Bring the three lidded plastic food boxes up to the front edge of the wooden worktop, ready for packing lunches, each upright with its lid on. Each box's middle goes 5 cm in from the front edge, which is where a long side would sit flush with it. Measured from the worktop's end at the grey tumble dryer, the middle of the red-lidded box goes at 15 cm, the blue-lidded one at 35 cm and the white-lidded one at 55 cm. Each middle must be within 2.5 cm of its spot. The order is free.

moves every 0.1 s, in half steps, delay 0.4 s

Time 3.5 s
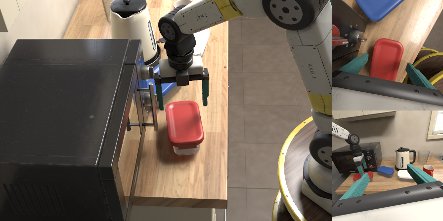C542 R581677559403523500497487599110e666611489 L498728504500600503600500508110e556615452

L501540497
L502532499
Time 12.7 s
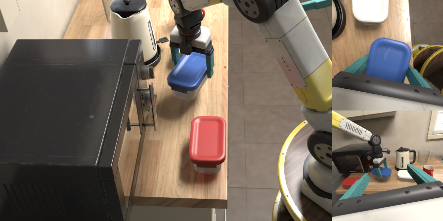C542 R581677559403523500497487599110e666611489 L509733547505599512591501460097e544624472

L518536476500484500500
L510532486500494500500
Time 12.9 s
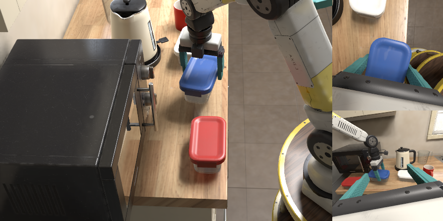C542 R581677559403523500497487599110e666611489 L515733543503599513596500473097e549621469

L506518494
hold
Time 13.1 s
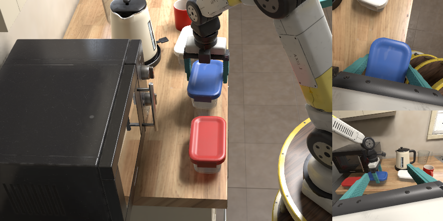C542 R581677559403523500497487599110e666611489 L518736539502599513599500485097e552619467

hold
hold
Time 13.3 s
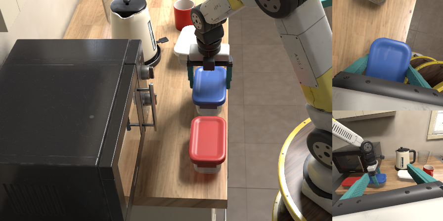C542 R581677559403523500497487599110e666611489 L519740537501599513599500490097e553618467

L500506500498498501500
L500514500
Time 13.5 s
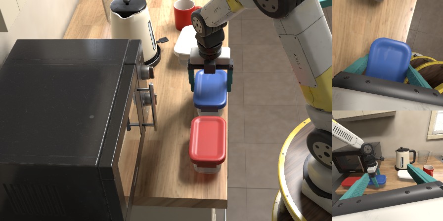C542 R581677559403523500497487599110e666611489 L519742536502599513600500490097e552619467

L502516499
L502512499500500500513
hold
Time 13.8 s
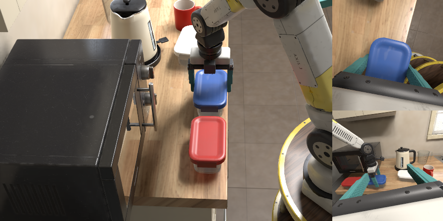C542 R581677559403523500497487599110e666611489 L519741536502599513599500490097e552619467

hold
L501498497
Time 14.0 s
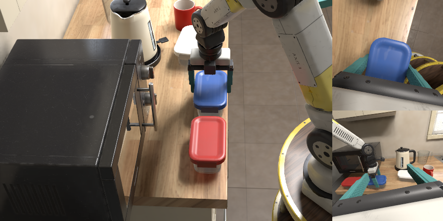C542 R581677559403523500497487599110e666611489 L519743537501599512600500491097e552619469

hold
hold
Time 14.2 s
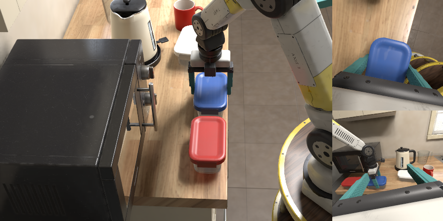C542 R581677559403523500497487599110e666611489 L519745537501599512600500491097e551620469

hold
hold
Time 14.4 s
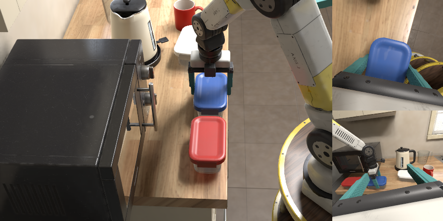C542 R581677559403523500497487599110e666611489 L519745537501599512600500491097e551620470

L501482497
L501462497
L502436499
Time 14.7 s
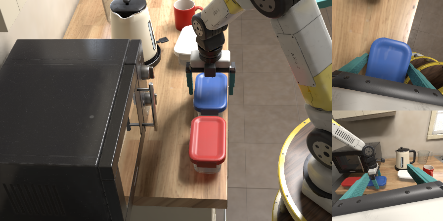C542 R581677559403523500497487599110e666611489 L519745537501599512600500491110e551620469

L499418506503500501500
L488426537509504499500
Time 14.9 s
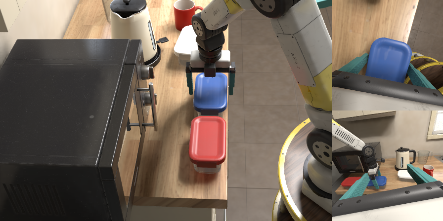C542 R581677559403523500497487599110e666611489 L519744536501599512600500491110e551620470

L476450573515508497500
L470478596519510497500e456526534
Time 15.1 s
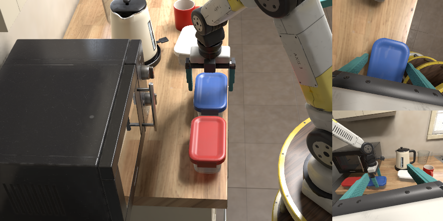C542 R581677559403523500497487599110e666611489 L519739536501599512600500491110e553619468

L469496605521510496500
L468502608522510497500
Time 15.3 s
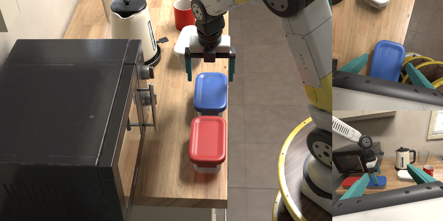C542 R581677559403523500497487599110e666611489 L519730538501599514600500491110e556617464

L468504608522510497500
L470502604522510497500
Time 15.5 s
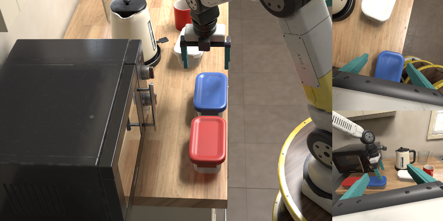C542 R581677559403523500497487599110e666611489 L516725548503598520599500487110e555618465

L471502594522508497500
L480502571518506498500
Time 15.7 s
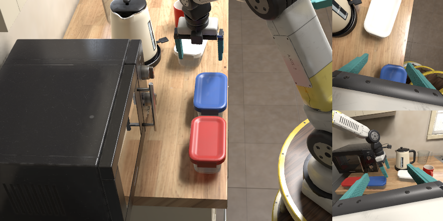C542 R581677559403523500497487599110e666611489 L512726560505596527599499483110e549621470

L487500545512504499500
L494498521
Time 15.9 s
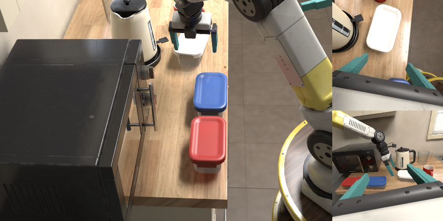C542 R581677559403523500497487599110e666611489 L508726571508594534598499479110e543626476

L499500506
hold
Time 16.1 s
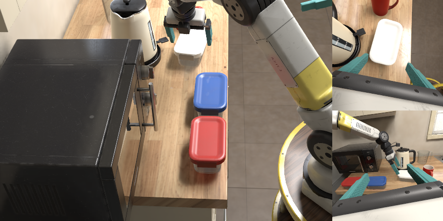C542 R581677559403523500497487599110e666611489 L505726581510591540597500476110e538630480

hold
L501512502
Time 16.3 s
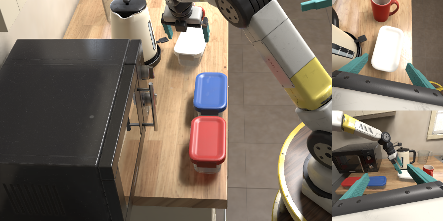C542 R581677559403523500497487599110e666611489 L504726585511590543597500475110e536633483

L503526508
L504542517
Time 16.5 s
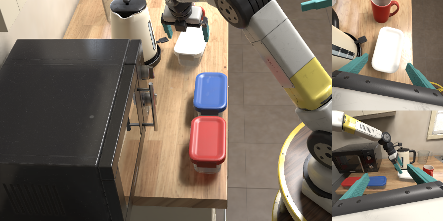C542 R581677559403523500497487599110e666611489 L504726586511590543597500475110e536634483

L505552523499502498500e477534527
L507550522
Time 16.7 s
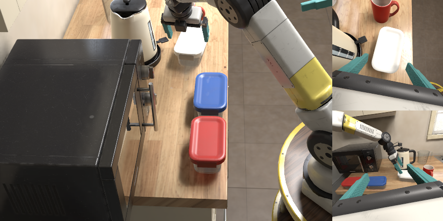C542 R581677559403523500497487599110e666611489 L504727586511589543597501475110e536634483

L505542518
L507532514
